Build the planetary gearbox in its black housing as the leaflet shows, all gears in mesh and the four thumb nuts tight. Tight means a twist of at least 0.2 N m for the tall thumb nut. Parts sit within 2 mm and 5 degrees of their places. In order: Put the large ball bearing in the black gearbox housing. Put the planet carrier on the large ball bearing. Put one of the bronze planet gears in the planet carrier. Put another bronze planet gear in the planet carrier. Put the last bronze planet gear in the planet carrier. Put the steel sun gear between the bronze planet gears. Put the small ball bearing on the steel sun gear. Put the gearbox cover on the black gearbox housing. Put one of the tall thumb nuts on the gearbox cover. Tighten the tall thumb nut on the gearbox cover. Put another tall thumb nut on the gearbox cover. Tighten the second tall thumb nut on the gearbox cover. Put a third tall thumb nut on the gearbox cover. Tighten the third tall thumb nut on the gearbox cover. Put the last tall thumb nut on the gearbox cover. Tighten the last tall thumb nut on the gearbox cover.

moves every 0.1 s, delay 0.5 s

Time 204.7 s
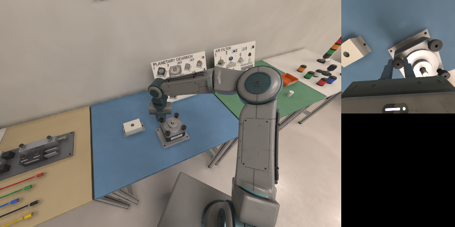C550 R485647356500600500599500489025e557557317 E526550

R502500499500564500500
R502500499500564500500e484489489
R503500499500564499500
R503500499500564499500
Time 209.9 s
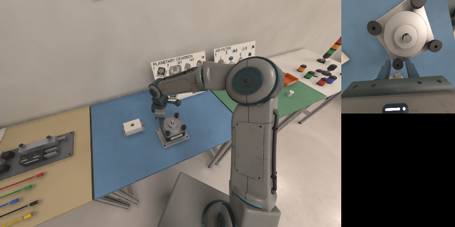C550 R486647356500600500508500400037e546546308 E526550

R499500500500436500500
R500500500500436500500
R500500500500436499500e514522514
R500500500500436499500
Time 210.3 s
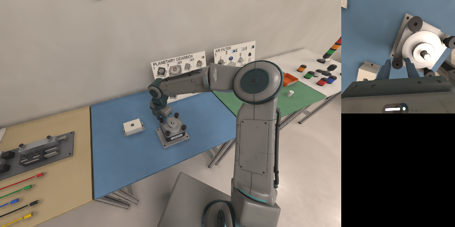C550 R486647356500600500583500444037e553552313 E526550

R500500500500440499500
R500500500500461500500
R500500500500484500500
hold
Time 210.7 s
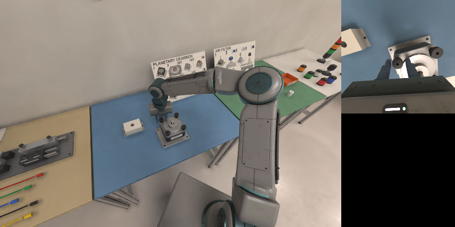C550 R485647356500600500591500541037e561561320 E526550

hold
R500500499500501500463
hold
hold
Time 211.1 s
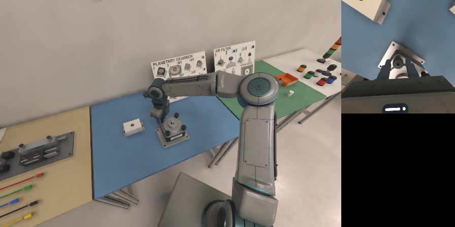C550 R485647356500600501547500588037e564566322 E526550

hold
hold
R500500500
R500500500499504500500
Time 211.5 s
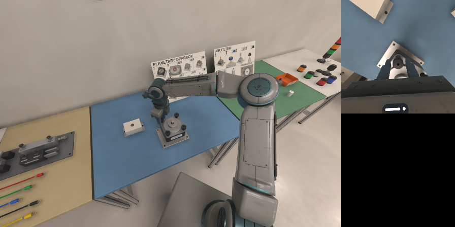C550 R485647356500600500545500589037e564566322 E526550

R500500500500524500500
R500500500500547500500e493487493
R500500500500561501500
R500500500501564501500
R501500500501564500500
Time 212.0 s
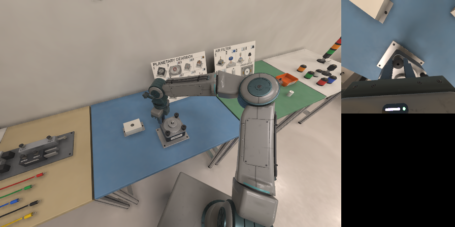C550 R486647356500600500545500589026e564566322 E526550

R501500500500564500500
R501500500500564500500
R501500500500565500500e485484488
R502500500501565500500
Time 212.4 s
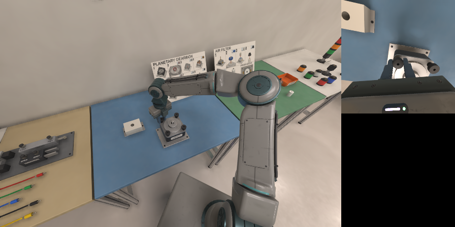C550 R485647356500600500585500553026e561562320 E526550

R502500500501564500500
R503500500500564500500
R503500500500564500500
R503500500500565500500
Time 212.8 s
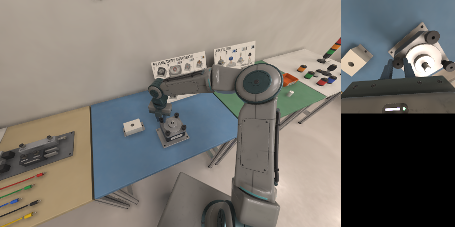C550 R485647356500600500594500467026e555554315 E526550

R503500499500565499500
R504500499500564499500
R504500498500564499500e485492489
R503500498500564499500
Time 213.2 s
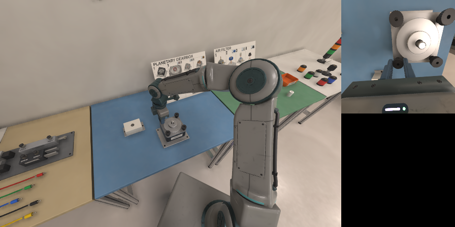C550 R485647357499600500522500403026e546547308 E526550

R503500498500564499500
R503500497500564500500
R503500497500564500500
R503500497500564500500
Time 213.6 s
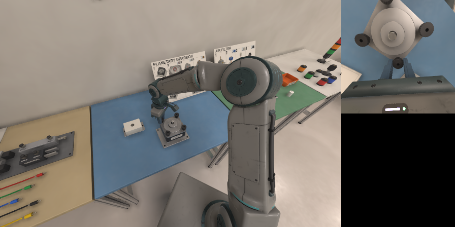C550 R485647357499600500447500415026e540543305 E526550

R502500497499564500500
R502500497500564500500
R502500498500564500500
R502500498500564500500
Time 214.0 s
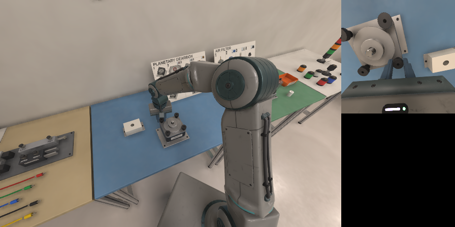C550 R485647357500600500401500489026e534541300 E526550

R501500498500564500500
R501500498500564500500
R501500498500564500500
R501500499500564500500e488500492
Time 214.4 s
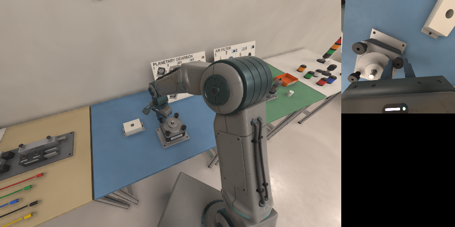C550 R485648357500600500429500570026e527539296 E526550

R501500499500560500500
R501500499500540500500
hold
hold
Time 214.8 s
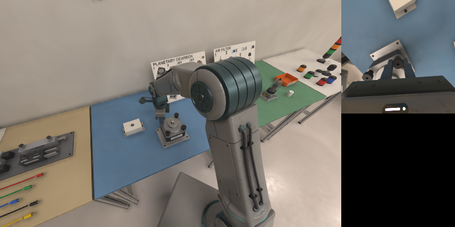C550 R485648357500600500510500599026e521539293 E526550

hold
R501500499500500500511
hold
hold
